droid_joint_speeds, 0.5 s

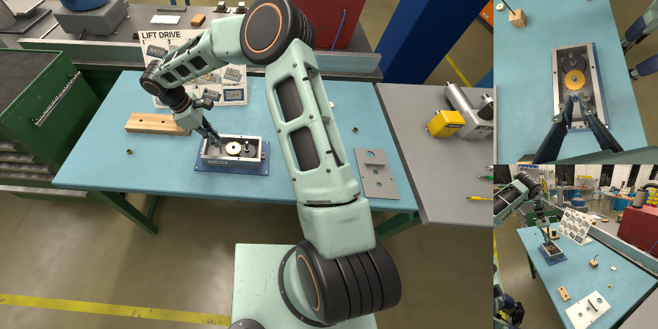R joints -14 57 44 84 -55 80 -22, 473 260 95, 4 -42 -91, -100 -9 0, 15. Torso joints 429. Base. Camera -10 137 692, 54 2 -84, 3 -100 0

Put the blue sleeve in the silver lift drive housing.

[0.00, 0.01, -0.01, 0.00, -0.01, -0.02, 0.01, 0.94, 0.000, 0.000, 0.000, 0.000]
